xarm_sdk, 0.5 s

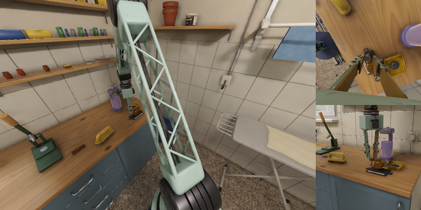R 726 -304 101, 0 0 -100, 86 -52 0, 33. Base. Camera 35 142 713, 51 -63 -58, -78 -63 0
arm.set_servo_cartesian([726.3, -304.2, 100.9, 180.0, 0.1, 59.0])
arm.set_gripper_position(160)
base.move(0.0, 0.0, 0.0)

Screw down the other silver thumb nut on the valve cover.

arm.set_servo_cartesian([726.0, -303.9, 100.1, 180.2, 0.0, 104.8])
base.move(0.0, -0.1, 0.0)
